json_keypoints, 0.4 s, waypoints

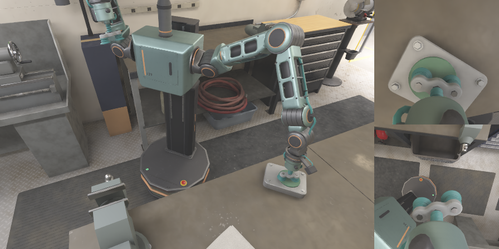R 476 64 1362, 8 18 -98, 92 -39 0, 40. L 415 711 904, 17 9 -98, 30 -95 -3, 40. Camera 1018 547 1598, -70 -30 -65, -39 92 0
{"right": {"points": [465.9, 41.9, 1480.1, 448.1, 75.4, 1362.4, 503.2, 51.7, 1362.6]}, "left": {"points": [394.8, 700.8, 1022.0, 423.9, 682.7, 903.2, 406.2, 739.9, 905.2]}}

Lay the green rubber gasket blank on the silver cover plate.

{"right": {"points": [470.5, 37.7, 1422.0, 462.3, 82.6, 1307.0, 516.8, 57.4, 1309.0]}, "left": {"points": [390.6, 695.7, 1068.7, 420.3, 675.7, 950.3, 402.7, 733.1, 951.5]}}
